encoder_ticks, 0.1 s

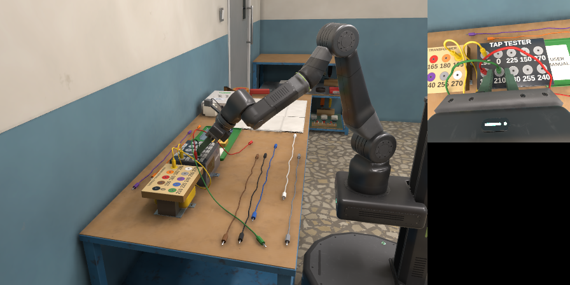R joints -31 33 87 -42 31 62, 659 219 128, 64 -1 -77, 0 -100 1, 26. Torso joints 252. Base. Camera 288 1344 628, 26 -89 -38, -96 -27 -3
1692,2429,3039,1572,2396,2756,26,252,0,0,2048

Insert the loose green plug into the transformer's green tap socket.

1673,2382,3057,1594,2427,2743,26,252,0,0,2048
